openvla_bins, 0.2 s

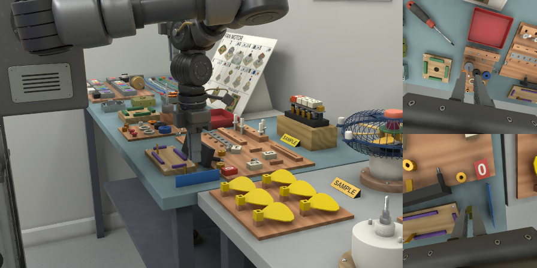R -16 52 1145, 3 96 28, 37 25 -90, 11. L -88 -248 1563, 3 96 28, 37 25 -89, 17. Base. Camera 1274, -3 -96 -28

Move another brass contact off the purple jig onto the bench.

128 129 128 128 128 128 0 128 128 128 128 128 128 39 128 128 128
